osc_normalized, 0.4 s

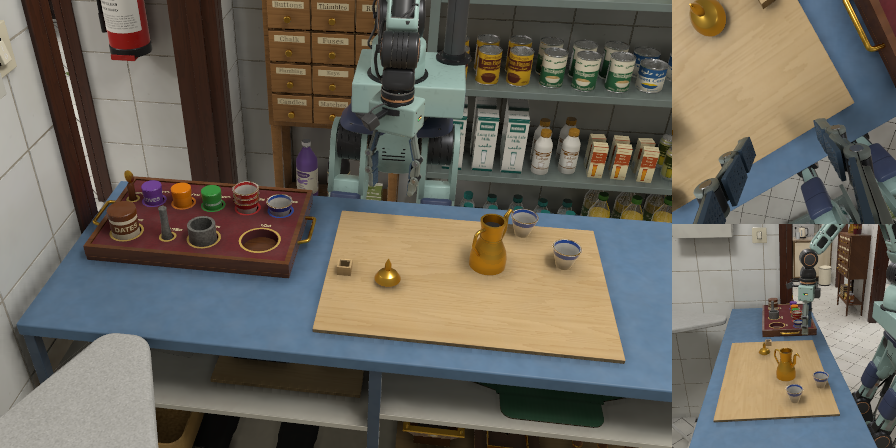R 427 19 125, 0 -1 -100, -31 -95 1, 72. Base. Camera 1681 76 904, -81 -11 -58, -14 99 0

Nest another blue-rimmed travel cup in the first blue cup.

[-0.011, 0.586, 0.002, -0.004, -0.006, 0.333, -0.04, 0.000, 0.000, 0.000]
